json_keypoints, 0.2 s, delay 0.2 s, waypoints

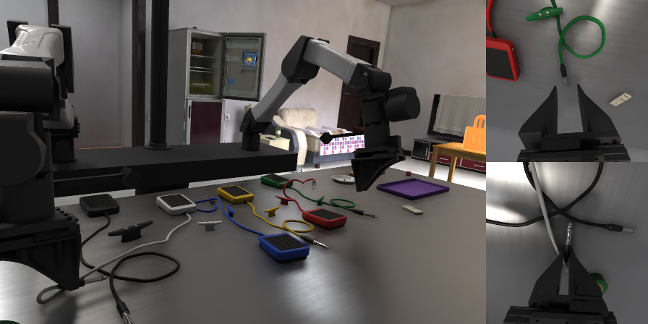R 591 -366 821, 16 -1 -99, 98 9 15, 9. L 550 276 865, 28 -4 -96, -28 95 -12, 32. Camera 1053 -434 1088, -80 57 -22, 56 82 7
{"right": {"points": [572.7, -364.7, 939.3, 577.0, -366.8, 818.6, 605.8, -364.2, 823.1]}, "left": {"points": [517.1, 280.1, 980.3, 543.1, 300.6, 862.0, 557.8, 250.7, 868.2]}}

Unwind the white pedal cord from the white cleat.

{"right": {"points": [575.7, -365.0, 935.8, 581.5, -366.3, 815.5, 601.3, -364.6, 818.1]}, "left": {"points": [517.5, 280.2, 980.4, 543.3, 300.8, 862.1, 557.4, 250.7, 868.1]}}
